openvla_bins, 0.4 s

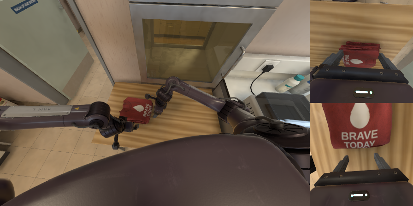R 4 55 727, -24 47 85, 15 -85 51, 80. L -158 127 606, 5 16 99, -99 -13 8, 110. Base. Camera 742, 0 -51 -86

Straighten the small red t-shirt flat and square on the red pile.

127 137 143 128 128 128 185 128 128 128 128 128 128 255 128 128 128
